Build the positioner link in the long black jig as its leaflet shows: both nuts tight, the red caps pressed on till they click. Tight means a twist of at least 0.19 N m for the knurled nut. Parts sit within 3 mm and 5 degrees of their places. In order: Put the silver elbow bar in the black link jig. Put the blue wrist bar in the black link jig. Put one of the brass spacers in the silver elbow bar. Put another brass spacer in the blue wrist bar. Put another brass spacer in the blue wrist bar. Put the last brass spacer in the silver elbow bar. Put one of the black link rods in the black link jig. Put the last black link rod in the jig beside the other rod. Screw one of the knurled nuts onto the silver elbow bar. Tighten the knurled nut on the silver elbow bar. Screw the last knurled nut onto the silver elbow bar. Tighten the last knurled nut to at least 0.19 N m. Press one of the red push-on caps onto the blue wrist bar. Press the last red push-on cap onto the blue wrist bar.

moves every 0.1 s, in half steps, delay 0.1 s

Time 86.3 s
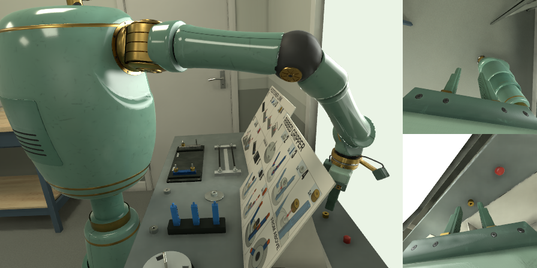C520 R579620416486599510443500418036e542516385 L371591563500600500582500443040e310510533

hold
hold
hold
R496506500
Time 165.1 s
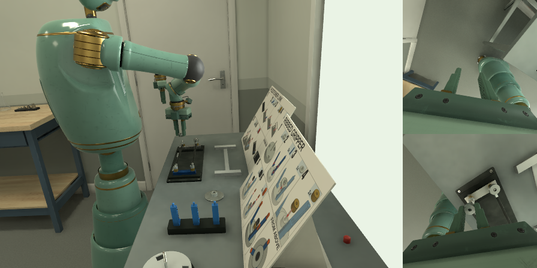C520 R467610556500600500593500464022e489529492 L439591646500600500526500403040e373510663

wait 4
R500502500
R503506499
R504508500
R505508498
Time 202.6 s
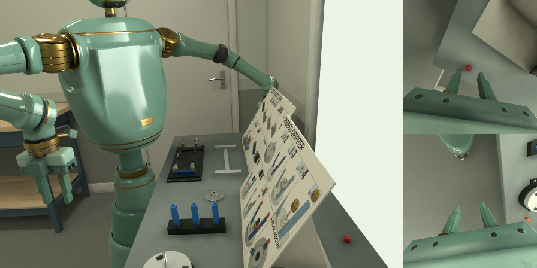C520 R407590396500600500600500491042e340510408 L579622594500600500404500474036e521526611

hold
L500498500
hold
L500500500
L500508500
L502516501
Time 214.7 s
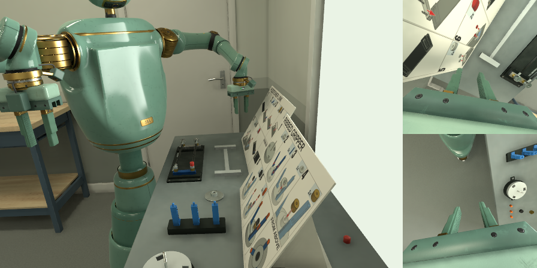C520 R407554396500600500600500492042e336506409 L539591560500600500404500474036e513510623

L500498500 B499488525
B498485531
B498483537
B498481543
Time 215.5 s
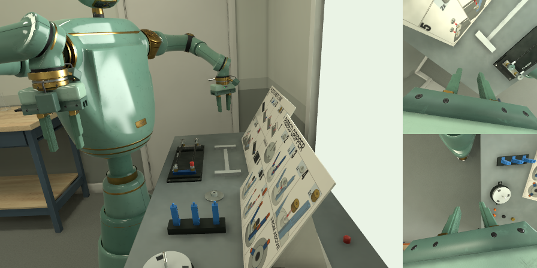C520 R426554387500600500599500514042e354506384 L518591576500600500412500453036e479510631

B497469567
B498467571
B498466574
B497465577
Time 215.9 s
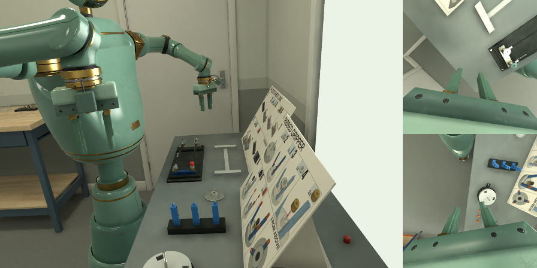C520 R445554382500600500594500534042e375506364 L497590586500600500423500436036e447510632

B497464580
B497463582
B497462582
B497462583
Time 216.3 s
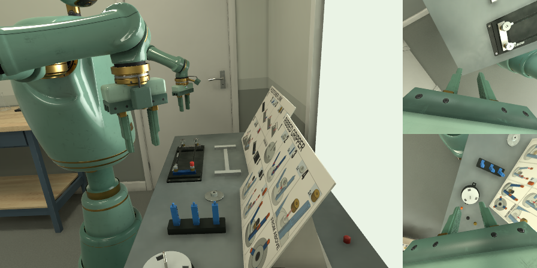C520 R469554381500600500583500556042e405506348 L469590592500600500441500419036e409510625

B497462584
B497462583
B497462582
B497462581
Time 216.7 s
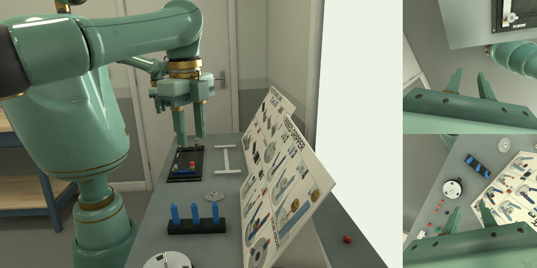C520 R492554387500600500566500575042e439506338 L439590590500600500463500407036e373510607

B497463580
B497465578
B497466574
B497467571
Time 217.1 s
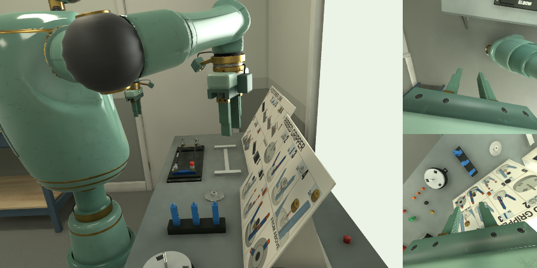C520 R513554398500600500546500589042e474506337 L412590582500600500487500401036e344510582

B497469568
B498471564
B498473559
B497475554
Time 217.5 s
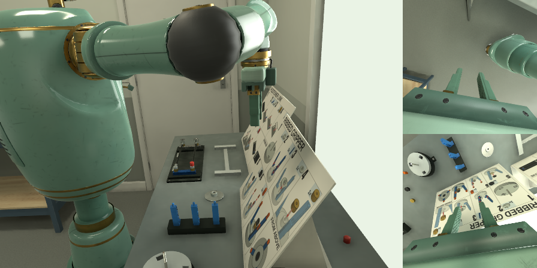C520 R529554411500600500526500596042e503506344 L391590570500600500508500400036e324510556

B497477549
B498480544
B498483538
B498485532
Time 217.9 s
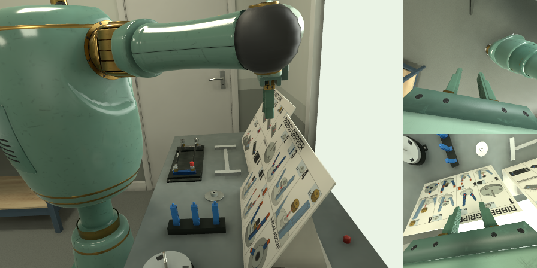C520 R538554422500600500511500599042e522506352 L377590558500600500524500403036e314510534

B499488526
B499491519
B499494513
B500497507
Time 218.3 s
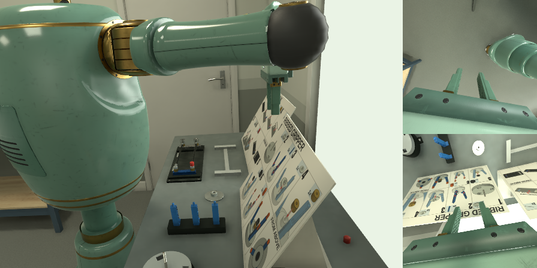C520 R542554429500600500503500600042e533506357 L371590551500600500532500405036e309510522

hold
hold
hold
hold
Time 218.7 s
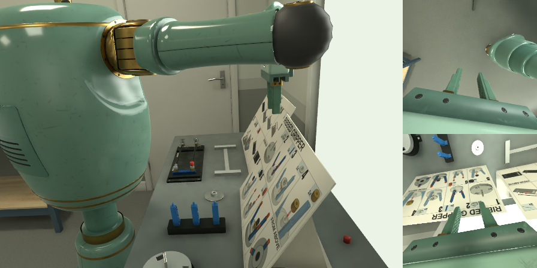C520 R543554430500600500502500600042e534506359 L370590550500600500533500406036e309510520

R511500489500508500500
R522500476500520500494
R540500455500536500500
R555500437500550500500
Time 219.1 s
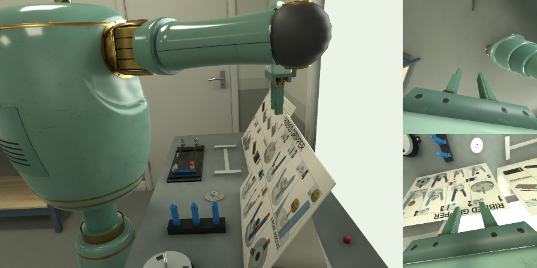C520 R545554428500600500509500600042e533506357 L370590550500600500533500405036e309510520

R567500425500560500500
R575500419500566500500
R578500416500568500500e474502471
R577500415498568499500e482504480
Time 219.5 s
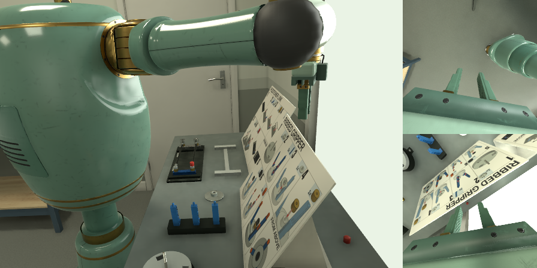C520 R559554412499600500551500586036e526504348 L370590550500600500533500405036e309510520

R570500422499564497500e488504487
R562500431499556497500
R546500451498542499500
R528500470498526499500
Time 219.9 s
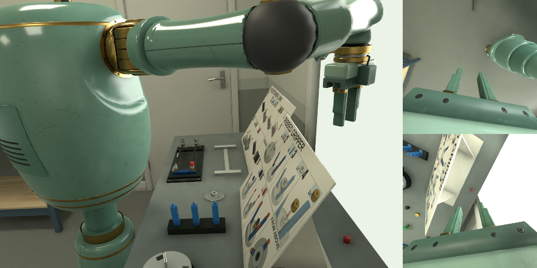C520 R575554395500600500585500553036e523505345 L370590550500600500533500405036e309510520

R513500488499512497500
hold
hold
hold
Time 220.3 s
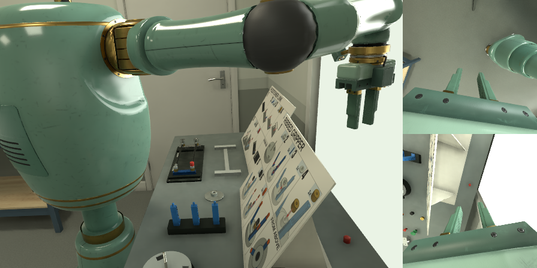C520 R579555391500600500591500542036e523505345 L370590550500600500533500405036e309510520

hold
hold
R500506500
R500516500
R500534500
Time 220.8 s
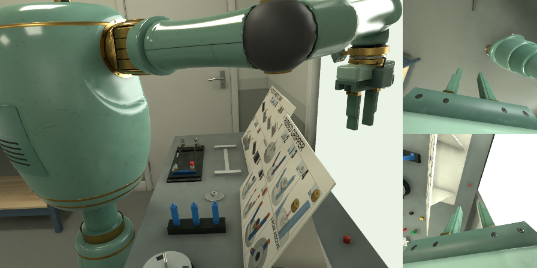C520 R579556392500600500591500542036e523505345 L370590550500600500533500405036e309510520

R500552500
R500562500
R500568500
R500570500
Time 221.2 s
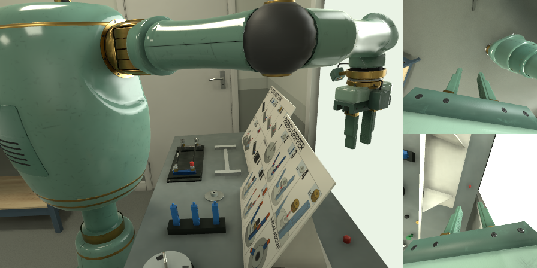C520 R579568392500600500591500542036e523506345 L370590550500600500533500405036e309510520

R500570500e507512505
R500570500e511514506
R501570498e513508511
R501570498e511506515
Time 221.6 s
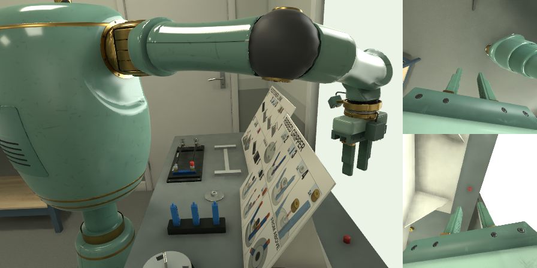C520 R579584392500600500591500542036e525509347 L370590550500600500533500405036e309510520

R500572500e515506518
R500572500e517506523
R500570500e518506526
R500568500
